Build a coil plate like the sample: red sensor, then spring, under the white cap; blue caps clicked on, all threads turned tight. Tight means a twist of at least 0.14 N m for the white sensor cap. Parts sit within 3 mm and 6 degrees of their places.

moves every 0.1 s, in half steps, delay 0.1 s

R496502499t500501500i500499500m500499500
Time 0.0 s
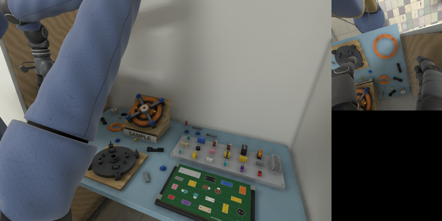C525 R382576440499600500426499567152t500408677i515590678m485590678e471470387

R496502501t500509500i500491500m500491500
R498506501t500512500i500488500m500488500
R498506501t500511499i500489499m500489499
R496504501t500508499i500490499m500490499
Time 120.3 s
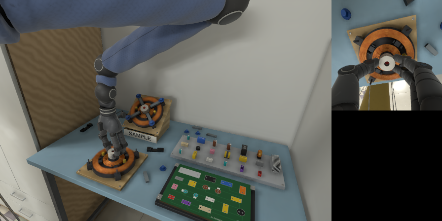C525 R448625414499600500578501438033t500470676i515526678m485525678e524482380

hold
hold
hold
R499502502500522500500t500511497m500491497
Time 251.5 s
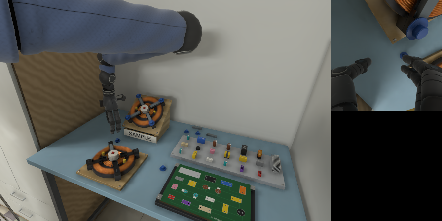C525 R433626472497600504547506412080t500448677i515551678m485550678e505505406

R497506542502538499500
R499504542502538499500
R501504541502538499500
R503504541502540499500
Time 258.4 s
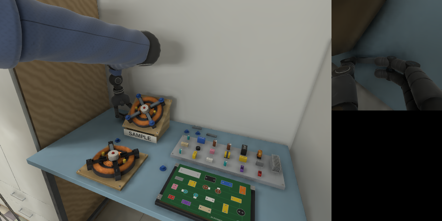C525 R441641514511599504404512473052t500408677i515483650m485482650e475521428

R473502479e547474476
R470502475e552478471
R468502476e551492469
R474502480
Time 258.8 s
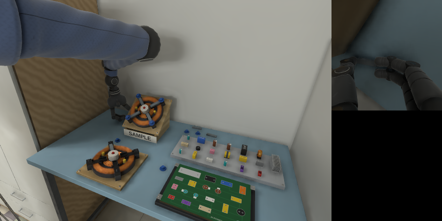C525 R436641510512599504404512473051t500409677i515483650m485482650e474516429

R481500485
R490490494
R499476502e551466473
R504464505e546440481
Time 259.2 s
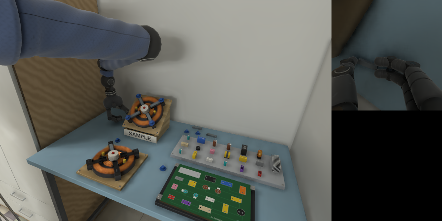C525 R432640507511599504404512473051t500409677i515483650m485482650e475516428

R503458503
R501470502
hold
hold
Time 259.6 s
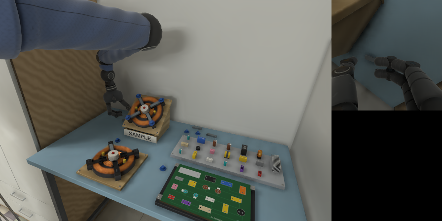C525 R433632507511599504404512473051t500409677i515483650m485482650e476507429

hold
hold
R498502501499500498500
Rt500492496i500511511m500511511
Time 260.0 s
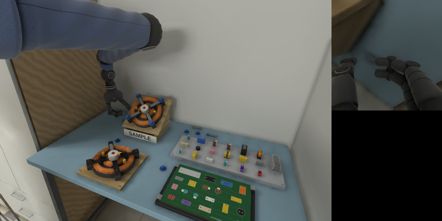C525 R433632508511599504404512473051t500409677i515483650m485482650e476507429

Rt500501500i500515512m500515512
Rt500525509i500516512m500516512
Rt500528510i500517511m500517511
Rt500523507i500518510m500518510
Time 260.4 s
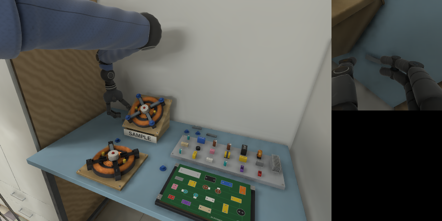C525 R433632508512599504404512473061t500412678i515496661m485495661e475507430

Rt500511502i500519509m500519509
Rt500507501i500520508m500520508
Rt500507500i500517506m500517506
Rt500508500i500513505m500513505
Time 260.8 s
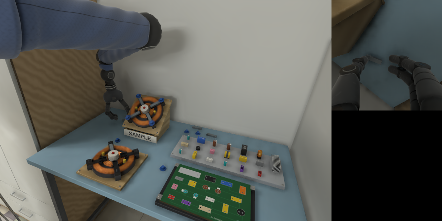C525 R433632508512599504404512473059t500436685i515518673m485517673e475507430

Rt500509499
Rt500512499
Rt500513498
Rt500513497
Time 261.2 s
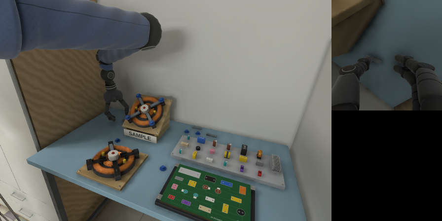C525 R433632508512599504404512473060t500447685i515530678m485530678e475507430

R498502501500502500500t500488493i500508488m500508488
R499502502500508500500t500492493i500504482m500505482
R500502508498516501500t500501489i500503485m500503485e544492471
R500502515499526502500t500508494i500495493m500495493e532480482
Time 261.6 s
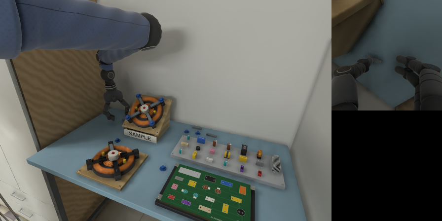C525 R433632508512599503404512476063t500447679i515533668m485533667e475507430

R497500519501532502500t500510490i500491498m500491498e529480485
R498500523501536502500t500512486i500494499m500494499
R499500525501538502500t500512487i500494499m500494499
R497502528501538502500t500509493e524494489
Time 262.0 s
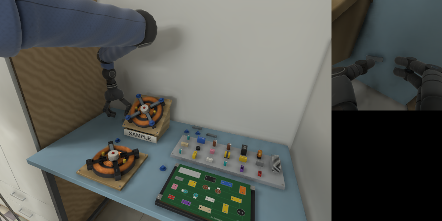C525 R433632511510599501401510498043t500461666i515526660m485526660e471506432

R497502528501538502500t500506498i500497500m500497500e521480492
R497500528501538502500t500505500e523476492
R499500525501536502500t500505500e529480485
R500500523501536502500
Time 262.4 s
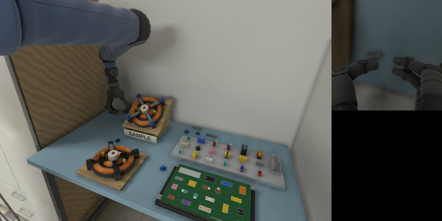C525 R433632517508600498404509527030t500471659i515523660m485523660e464504436

R501500518501538502500t500504498i500498499m500498499
R504504513502538501500t500500499i500499500m500499500e553504473
R507502510502538501500t500502499i500498499m500498499e553486475
R508502506502538501500t500500501i500501500m500501500e558484471
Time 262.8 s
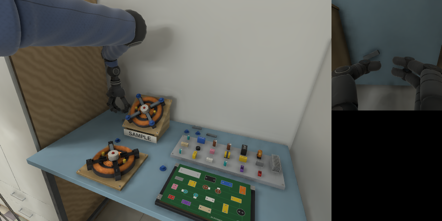C525 R433632521506600496415507552024t500475657i515522660m485522659e462505437

R508500500502536501500m500501501e569498466
R511500495501536502500
R512502492501538502500
R514504490502538501500
